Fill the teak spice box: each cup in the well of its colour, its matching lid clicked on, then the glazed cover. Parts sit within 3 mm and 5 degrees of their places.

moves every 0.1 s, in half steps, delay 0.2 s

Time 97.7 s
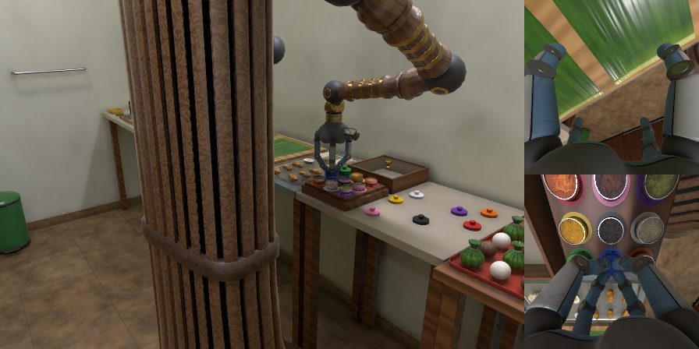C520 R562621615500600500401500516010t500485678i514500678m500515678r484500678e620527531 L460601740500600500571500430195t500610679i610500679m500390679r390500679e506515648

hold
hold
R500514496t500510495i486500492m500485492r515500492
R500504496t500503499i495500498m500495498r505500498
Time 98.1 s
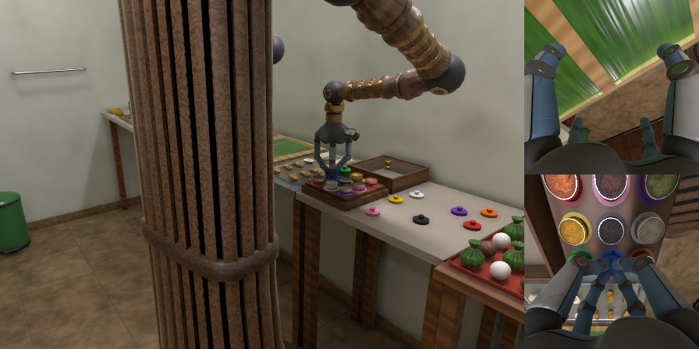C520 R563622615500600500401500516010t500485678i514500678m500515678r484500678e620528531 L460602740500600500571500430195t500610679i610500679m500390679r390500679e506515648

R500498496t500499500i501500500m500501500r499500500
R500492496t500499500i501500500m500501500r499500500
R500480496t500498499i501500499m500502499r498500499
R506466492t500498499i502500499m500502499r498500499e512480499
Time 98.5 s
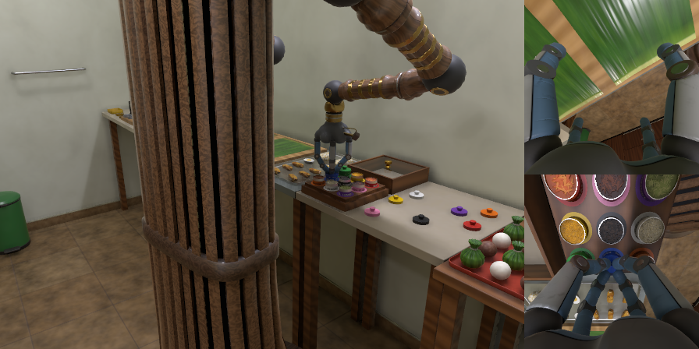C520 R563621615500600500401500516014t500484678i516500678m501517678r483500679e620528531 L460602741500600500571500430195t500610679i610500679m500390679r390500679e506515648

R529464481t500496499i504500499m500503499r496500499e525476483
R555470468t500496500i504500500m500503500r497500500e536480462
R578482457t500497501i504500501m500503501r497500501e546484442
R592490450t500498501i503500501e547486432
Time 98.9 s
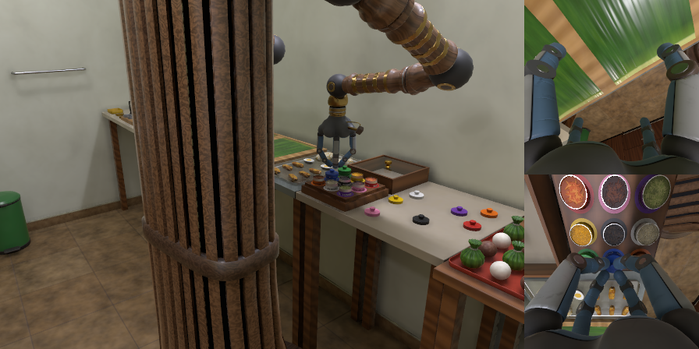C520 R567615613501600500401501516019t500481677i518500677m501519677r480500677e623524529 L460601741500600500571500430195t500610679i610500679m500390679r390500679e506515648

R596494448i502500501m499502501e543486428
R596498446t500499501r499500501e537486428
R596502446i501500501e533484431
R596504448e529484435
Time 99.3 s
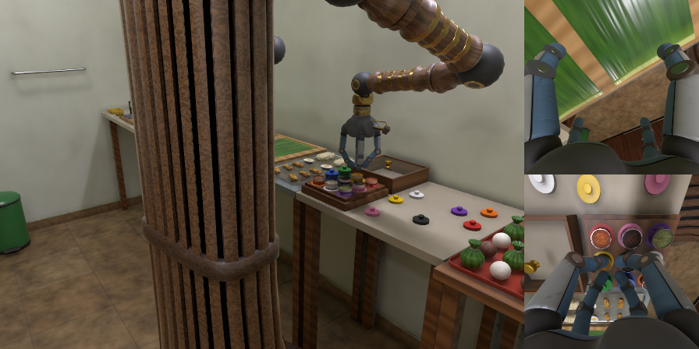C520 R590613601500600500401500516024t500478678i522500678m500522678r478500678e636520509 L460601741500600500571500430195t500610679i610500679m500390679r390500679e506515648

R596504448e527484431
R596504446e521486435
R598506446e517486437
R598508448500500500500e516486443
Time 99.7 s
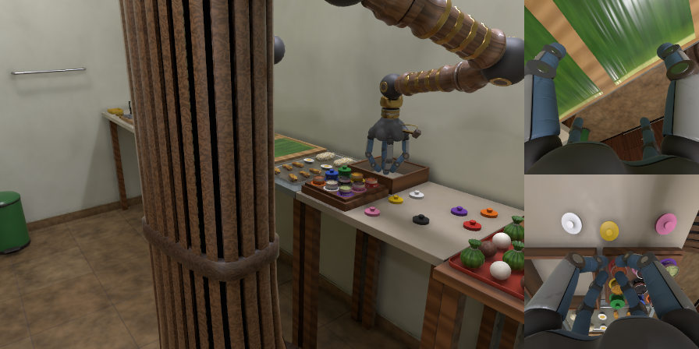C520 R608614591500600500401500516025t500478679i523500679m500522678r477500679e641517497 L460602741500600500571500430195t500610679i610500679m500390679r390500679e506515648

R596510448e514484445
R594510448
R596508448
R594510448
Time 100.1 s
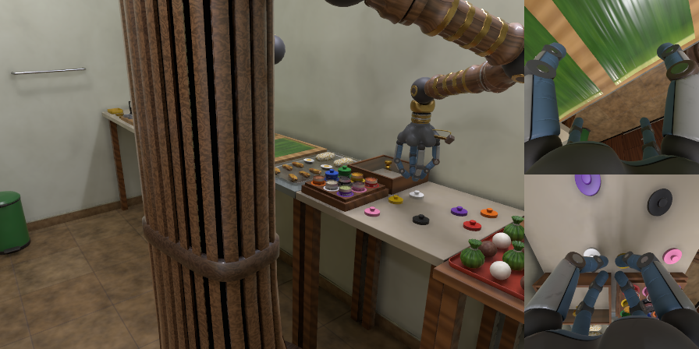C520 R630616580500600500401500516025t500478679i523500679m500522678r477500679e644514482 L460601741500600500571500430195t500610679i610500679m500390679r390500679e506515648

R594512448
R596514448e503492470
R596514448e503490476
R594514448e501494482
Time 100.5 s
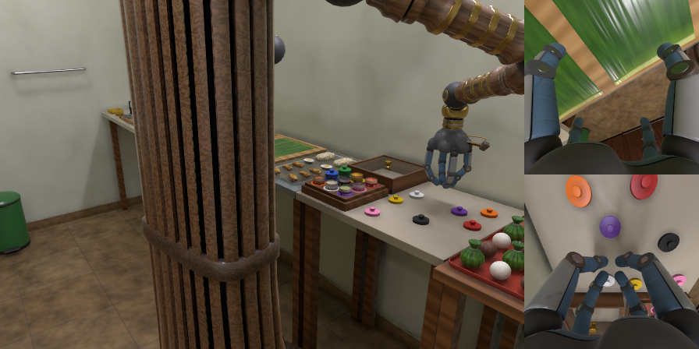C520 R654619567499600500401499516025t500478679i523500679m500522678r477500679e646512469 L460601741500600500571500430195t500610679i610500679m500390679r390500679e506515648

R590514450
R584516452
R564518463
R541516476
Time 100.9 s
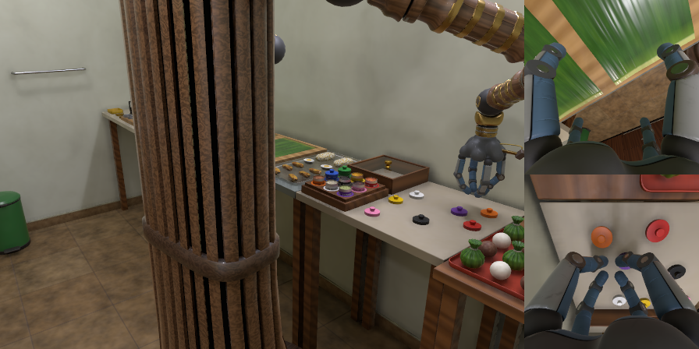C520 R674623556499600500401499516025t500478679i523500679m500522678r477500679e645511464 L460601741500600500571500430195t500610679i610500679m500390679r390500679e506515648

R519508487
hold
hold
hold
